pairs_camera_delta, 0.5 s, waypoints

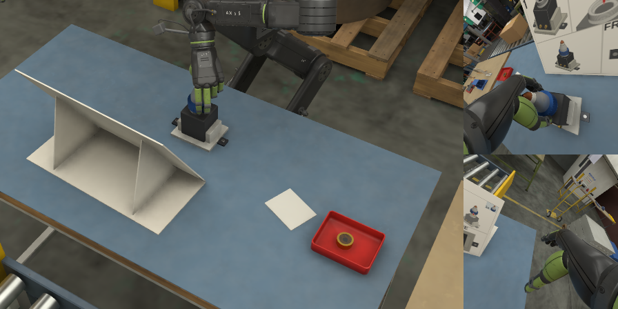R -511 -407 1557, -2 68 73, -70 51 -49, 96, tips 15 -12 123, 21 106 124, 4 106 125, -13 107 122, -28 104 102. L -78 -136 1616, -2 68 74, -18 -73 66, 50, tips 15 -13 124, 24 -80 125, 6 -77 125, -10 -40 61, -21 -40 55. Base. Camera 2069, 2 -68 -73

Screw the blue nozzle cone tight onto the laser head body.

R: position x=+0 y=+1 z=-1 rotation rx=+0.0 ry=+0.0 rz=+0.1 | L: position x=-2 y=+4 z=-2 rotation rx=-1.3 ry=+40.2 rz=+44.1 grip=-14 thumb thumb_x=+1 thumb_y=-13 thumb_z=-2 index index_x=-1 index_y=+8 index_z=-1 middle middle_x=+0 middle_y=+5 middle_z=-1 ring ring_x=+0 ring_y=-1 ring_z=-4 little little_x=+0 little_y=+0 little_z=-3 | base forward=+0 left=+0 turn_left=+0.0
